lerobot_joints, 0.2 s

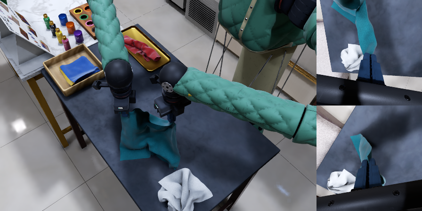R joints 93 13 -97 88 -88 83 106, 788 140 233, 0 0 -100, -52 -85 0, 2. L joints 100 58 -102 120 93 -85 -31, 672 268 273, 0 0 -100, -100 3 0, 1. Torso joints 732. Base. Camera 992 712 1104, -30 -50 -81, -86 51 0
{"right_j1.pos": 92.9, "right_j2.pos": 13.2, "right_j3.pos": -97.2, "right_j4.pos": 87.8, "right_j5.pos": -87.5, "right_j6.pos": 83.4, "right_j7.pos": 105.6, "right_grip.pos": 2, "left_j1.pos": 100.3, "left_j2.pos": 57.9, "left_j3.pos": -101.5, "left_j4.pos": 119.6, "left_j5.pos": 92.8, "left_j6.pos": -84.9, "left_j7.pos": -31.0, "left_grip.pos": 1, "t1.pos": 731.9, "forward.pos": 0.0, "left.pos": 0.0, "turn_left.pos": 0.0}

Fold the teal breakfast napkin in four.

{"right_j1.pos": 94.5, "right_j2.pos": 16.7, "right_j3.pos": -96.4, "right_j4.pos": 91.9, "right_j5.pos": -86.2, "right_j6.pos": 84.5, "right_j7.pos": 114.2, "right_grip.pos": 5, "left_j1.pos": 101.1, "left_j2.pos": 57.7, "left_j3.pos": -100.7, "left_j4.pos": 120.9, "left_j5.pos": 93.7, "left_j6.pos": -85.8, "left_j7.pos": -28.1, "left_grip.pos": 0, "t1.pos": 731.8, "forward.pos": 0.0, "left.pos": 0.0, "turn_left.pos": 0.0}
